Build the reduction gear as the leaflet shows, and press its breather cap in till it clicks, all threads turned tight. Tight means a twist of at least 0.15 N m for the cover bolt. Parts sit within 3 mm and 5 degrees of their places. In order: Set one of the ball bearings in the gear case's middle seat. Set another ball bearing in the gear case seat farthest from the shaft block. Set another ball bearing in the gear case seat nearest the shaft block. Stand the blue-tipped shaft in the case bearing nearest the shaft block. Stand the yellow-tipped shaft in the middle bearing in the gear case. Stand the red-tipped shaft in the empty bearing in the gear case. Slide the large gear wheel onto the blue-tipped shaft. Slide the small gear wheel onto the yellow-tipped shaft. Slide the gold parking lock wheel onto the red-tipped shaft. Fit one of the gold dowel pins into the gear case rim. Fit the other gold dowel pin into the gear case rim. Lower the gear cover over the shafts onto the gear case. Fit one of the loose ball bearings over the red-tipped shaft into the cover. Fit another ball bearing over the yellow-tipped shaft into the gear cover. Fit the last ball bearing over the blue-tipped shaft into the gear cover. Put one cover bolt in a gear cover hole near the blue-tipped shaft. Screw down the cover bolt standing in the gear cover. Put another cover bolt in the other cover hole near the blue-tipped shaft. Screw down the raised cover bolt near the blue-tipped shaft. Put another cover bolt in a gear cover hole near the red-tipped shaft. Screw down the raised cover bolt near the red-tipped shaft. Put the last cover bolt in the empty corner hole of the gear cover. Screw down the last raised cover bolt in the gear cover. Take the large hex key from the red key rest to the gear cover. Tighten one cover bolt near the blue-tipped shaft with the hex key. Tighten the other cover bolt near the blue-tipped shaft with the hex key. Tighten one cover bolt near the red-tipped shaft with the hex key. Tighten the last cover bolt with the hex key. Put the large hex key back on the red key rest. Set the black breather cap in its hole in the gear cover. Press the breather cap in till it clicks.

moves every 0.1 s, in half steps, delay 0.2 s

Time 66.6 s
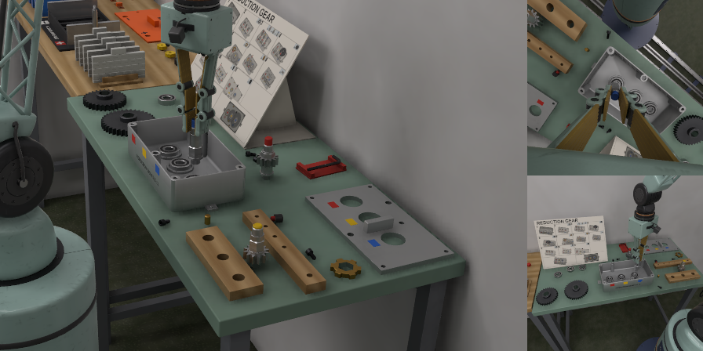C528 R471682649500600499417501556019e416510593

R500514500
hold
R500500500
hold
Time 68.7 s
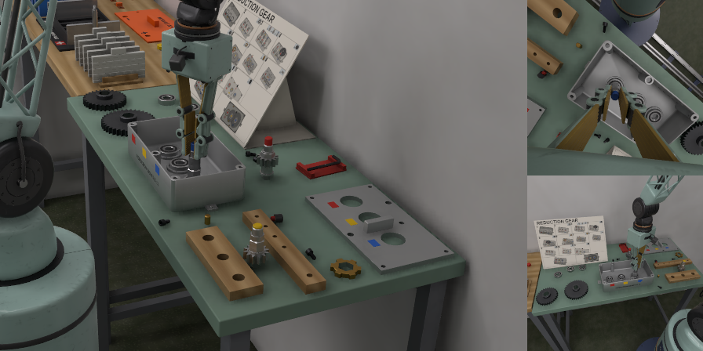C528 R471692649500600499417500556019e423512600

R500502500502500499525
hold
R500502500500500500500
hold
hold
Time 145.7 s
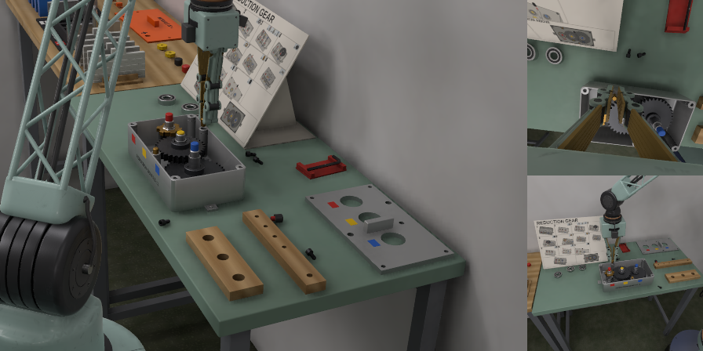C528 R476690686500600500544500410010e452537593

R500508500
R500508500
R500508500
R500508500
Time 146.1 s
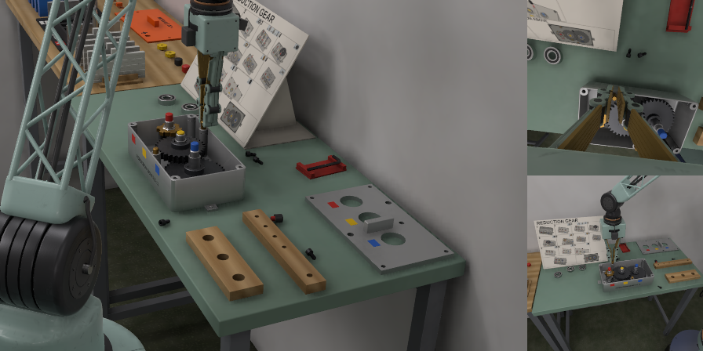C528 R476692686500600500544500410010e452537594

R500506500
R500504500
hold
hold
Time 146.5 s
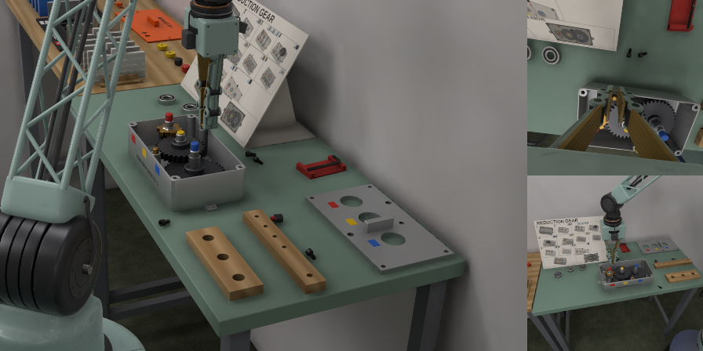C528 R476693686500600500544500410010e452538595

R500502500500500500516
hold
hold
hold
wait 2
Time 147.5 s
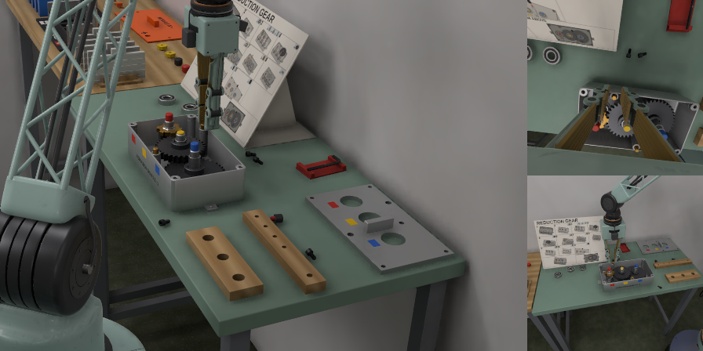C528 R476689686500600500544500410027e452536592

R552470459500540500500
R555490456498546501500
R553502458498546501500
R552508459497544500500
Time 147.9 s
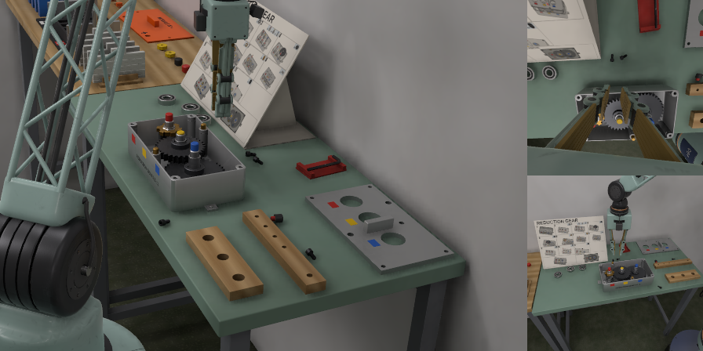C528 R486681678499600501518501402027e455532584

R550510460498544497500
R547512463498544497500
R543510464499544498500
R542508466499544498500
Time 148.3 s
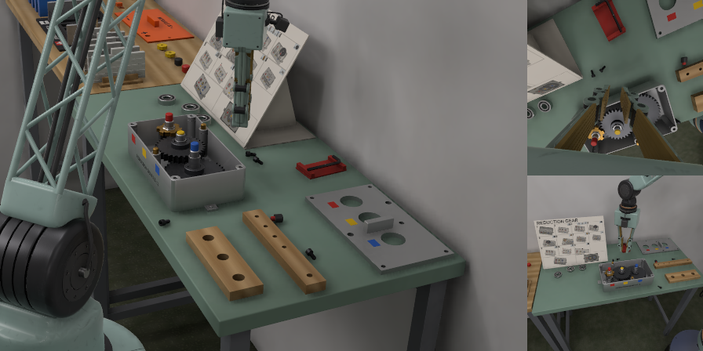C528 R497684669499600500483500401027e460530580

R542508466499544498500
R542508466499544498500
R541508468499546498500
R539508469499546498500
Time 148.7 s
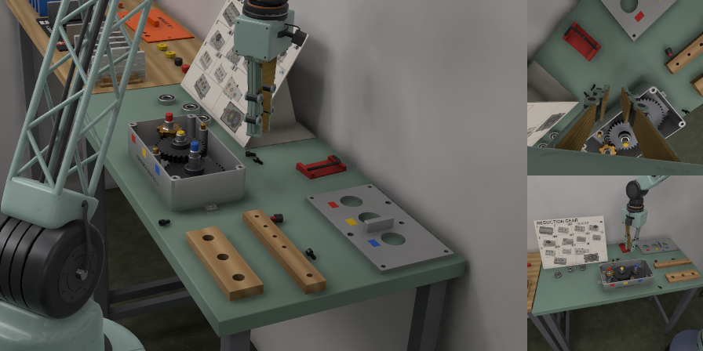C528 R505685663499600501455500411027e464530577

R539508469497544500500
R538508467497544500500
R539510469499544498500
R539508469499544498500
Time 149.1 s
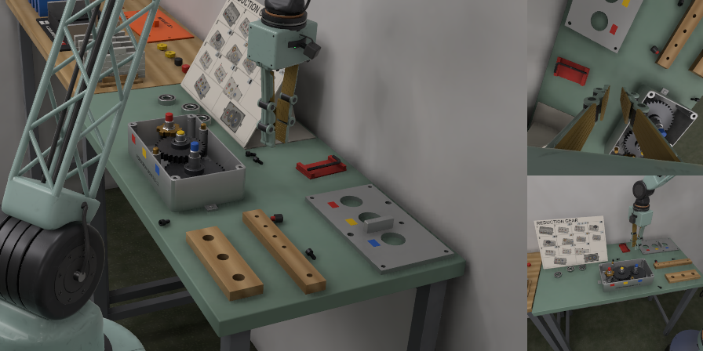C528 R515687655499600500424499435027e469530574

R539508469499544498500
R538508470499544498500
R538508470499544498500
R539508469499544498500
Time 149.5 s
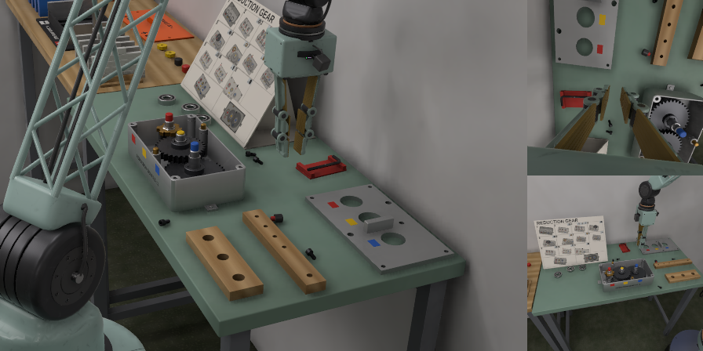C528 R523689648499600501406499465027e474530571

R538508467499544498500
R538508467499544498500
R539510469499544498500
R541508468499544498500
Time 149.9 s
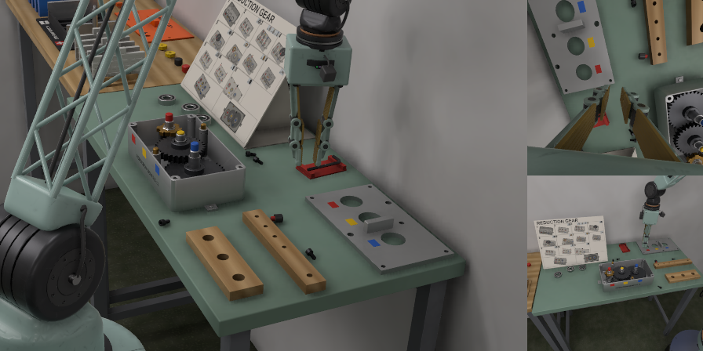C528 R532691641499600501400499499027e478530569

R541508468499544498500
R542508466499546498500
R542510466497544500500
R544510465497544500500
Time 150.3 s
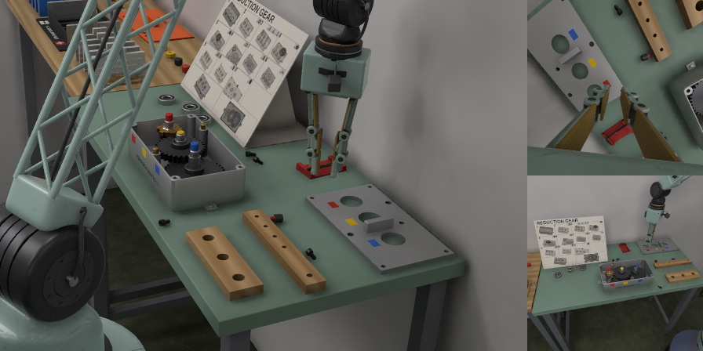C528 R540693635499600501404499529027e482530567

R545510464499544498500
R547510463498544497500
R549510461498544497500
R552512459499544498500
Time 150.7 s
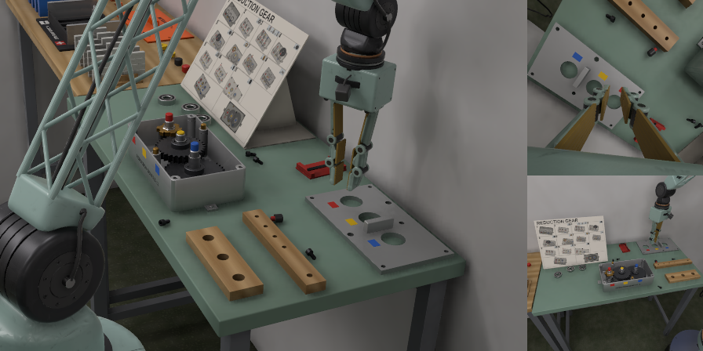C528 R550695627499600501420499559027e488532564

R549510459499540498500
R545510464499534498500
R538508470499528498500
R531506475499520498500
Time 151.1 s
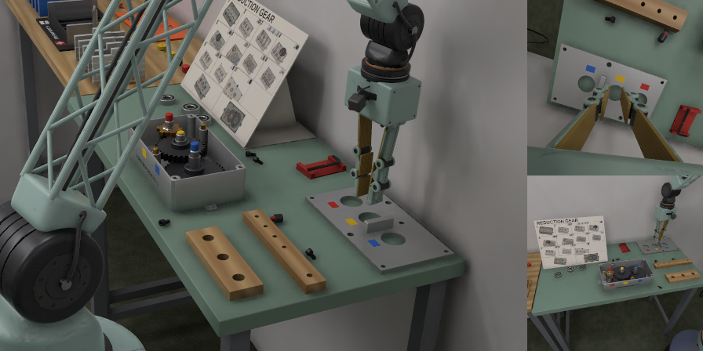C528 R561697618499600500443499582027e494533561

R519504482499512498500
R511504488499508498500
R506502495
hold
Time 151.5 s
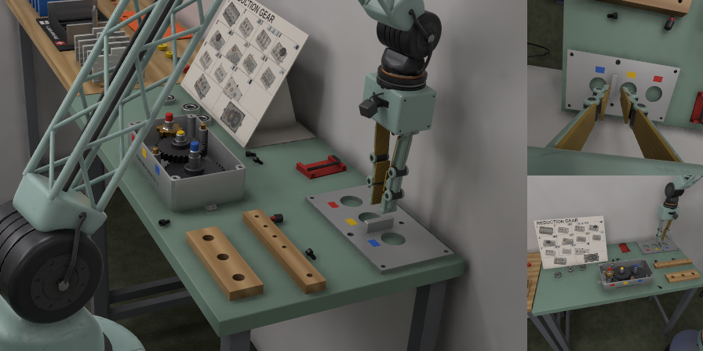C528 R567698613499600501455499589027e499535559

R502500499499500498500
hold
R500500500
R498500501500500500513
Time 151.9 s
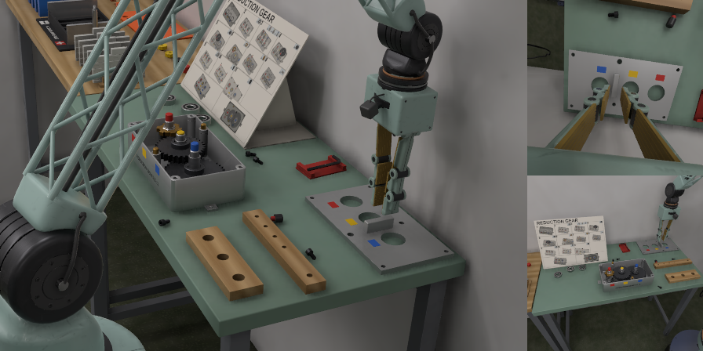C528 R567699613499600500456500590027e499535559

hold
R500500500
hold
hold
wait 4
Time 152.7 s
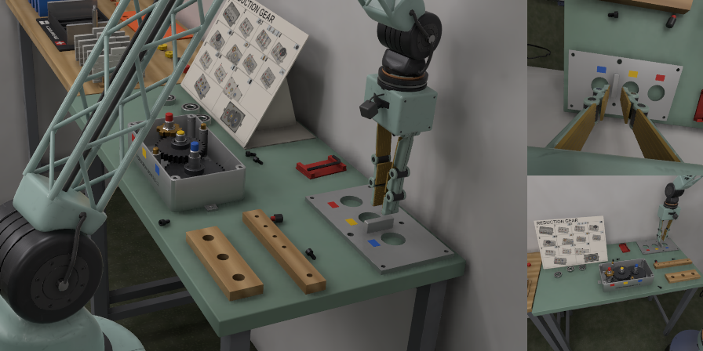C528 R567699613499600500456500590032e499535559

hold
R500512500
R500532500
R500544500
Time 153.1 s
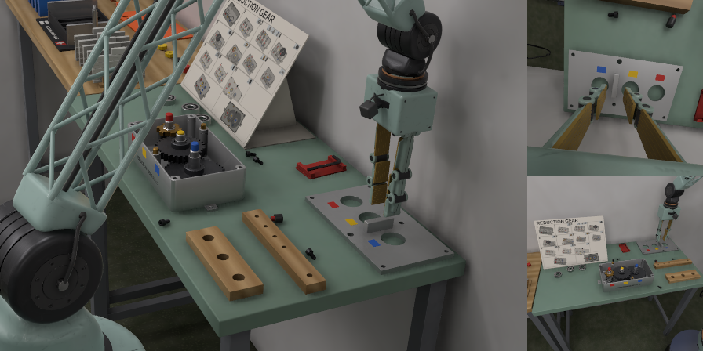C528 R567699613499600500456500590040e499535559

R500542500
R500530500
R500520500
R499508498
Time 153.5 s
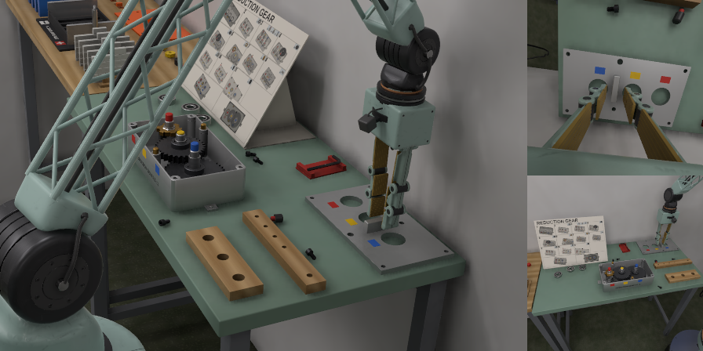C528 R567708613499600500456500590040e503539562

hold
hold
hold
hold
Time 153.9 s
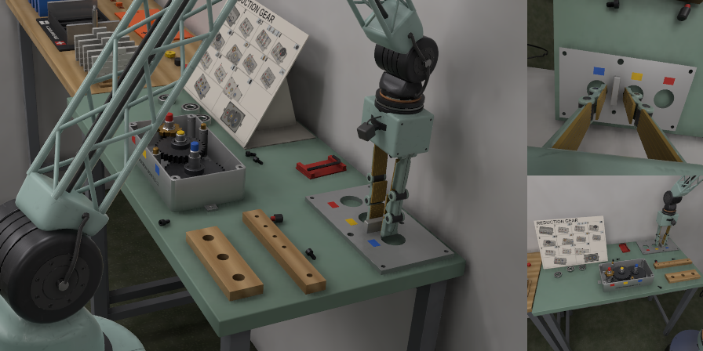C528 R567709613499600500456500590040e504539562

R500500500500500500460
hold
hold
hold
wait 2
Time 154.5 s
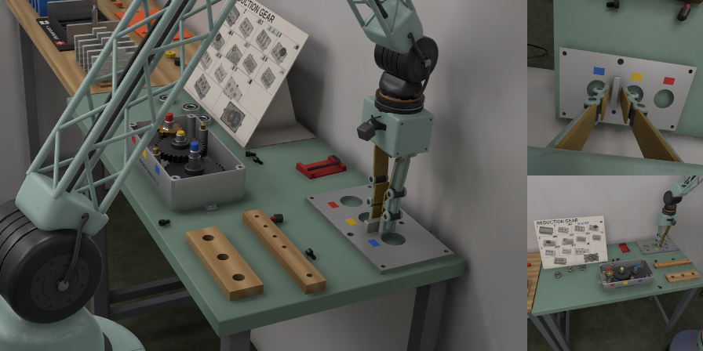C528 R567709613499600500456500590018e504539562

hold
hold
R498484501
R494466505
R479450512
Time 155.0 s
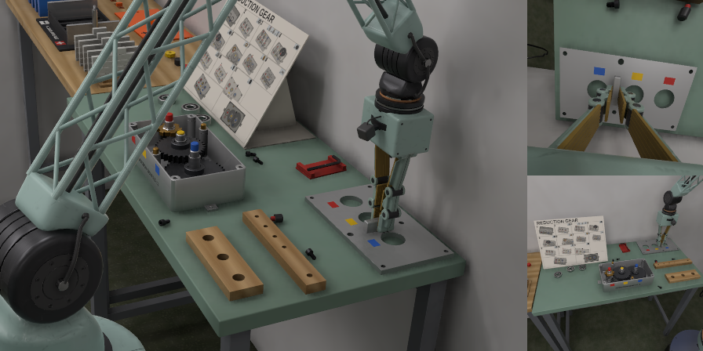C528 R567709613499600500456500590013e503539562

R464440519502500499500
R446442525
R434446530
R427454533
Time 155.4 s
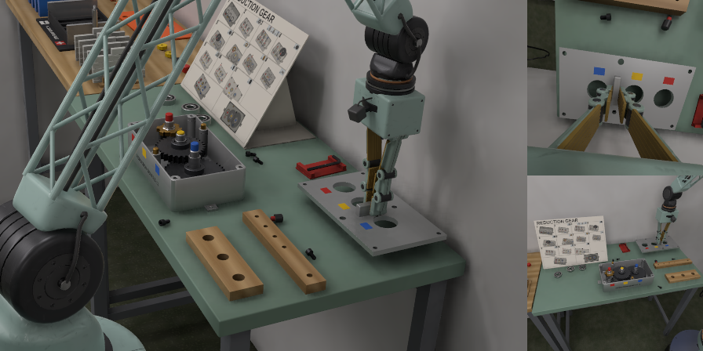C528 R559698616501600499456501590013e494533560

R422454534
R421454535
R419454536
R419456536
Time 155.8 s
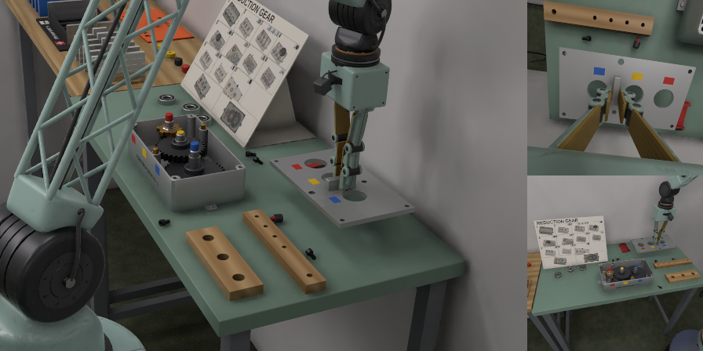C528 R543690624501600499456502590013e481527560

R419456536
R422454537
R422454537
R422456537
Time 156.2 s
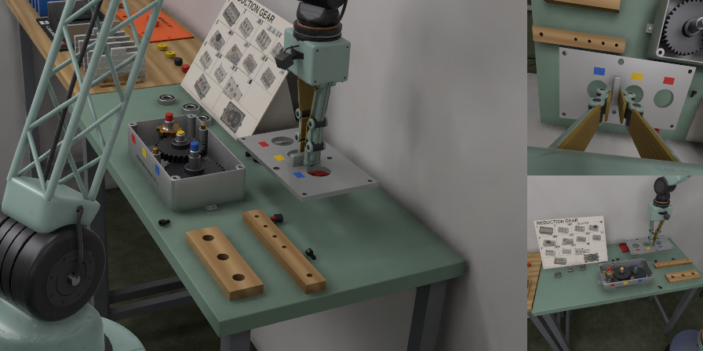C528 R527683631502600499456502590013e472524559

R419456536
R420454538
R422454537
R422454537
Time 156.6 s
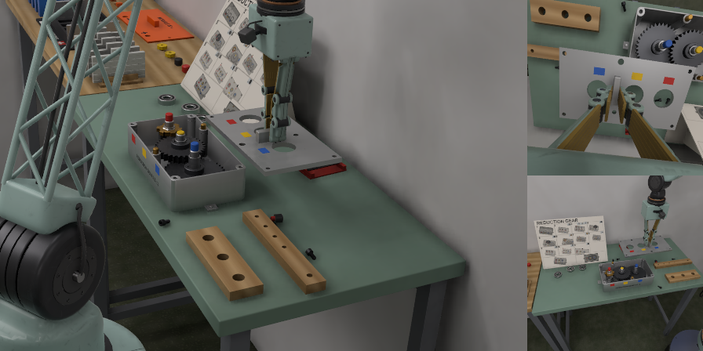C528 R508673640502600499456502590013e459520557

R420456538
R420454538
R420456538
R419458536
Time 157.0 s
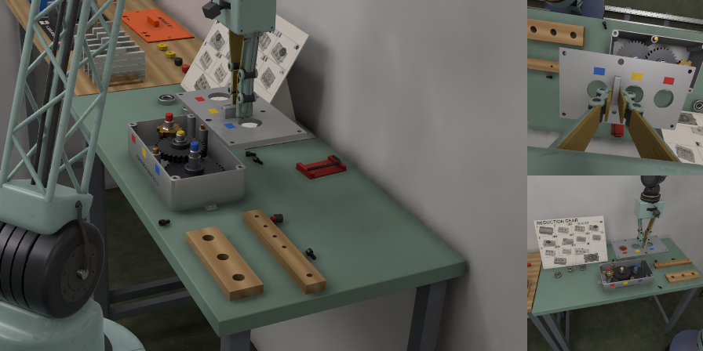C528 R492666647501600499456502590013e452518556

R419468536
R423494535
R434526532
R455558521
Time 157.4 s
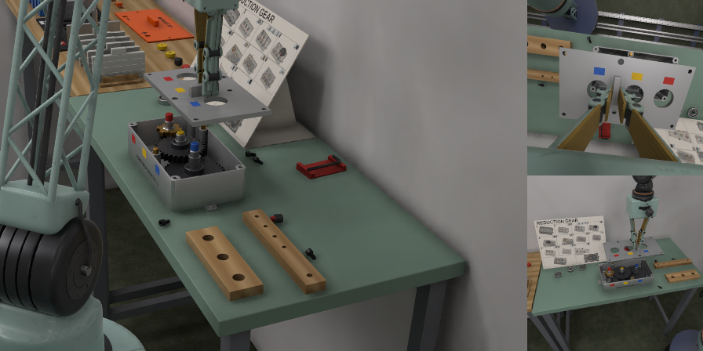C528 R473660655502600499456502590013e443517557

R480574511
R497572502
R502558499
R502542499
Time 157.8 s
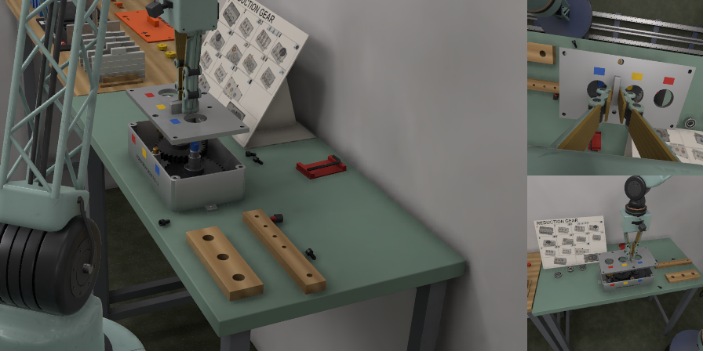C528 R466674658501600499456501590013e443520564

R500528500
R500516500
R500506500
R502498499501500502500
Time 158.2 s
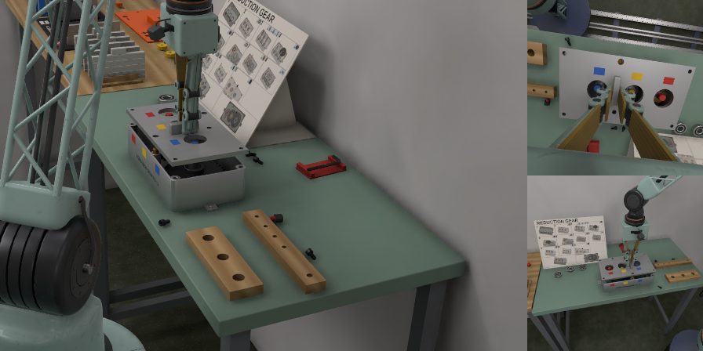C528 R467684658500600499456501590013e445523571

hold
hold
hold
hold
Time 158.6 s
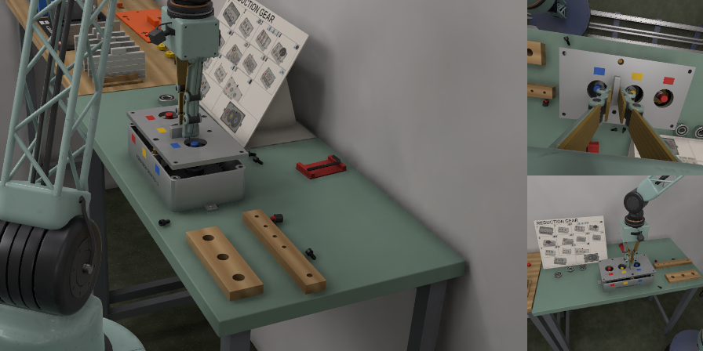C528 R467685658500600499456501590013e445524572

R499494498504500502500
R498498497505500503500
R498500497
R499500498
R500502500
R500502500
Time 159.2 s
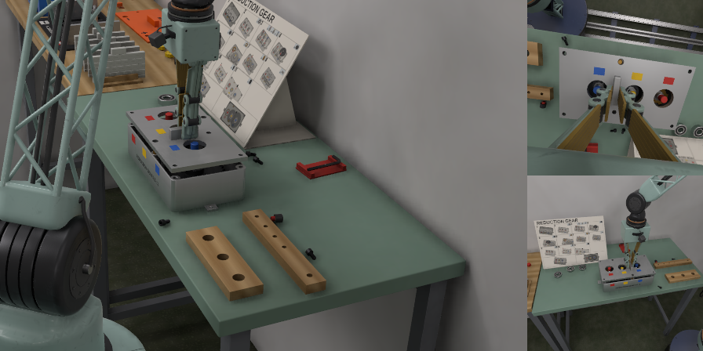C528 R466686658498600501456498590013e446523571

R500504500
R500502500
R500500500
R499498498
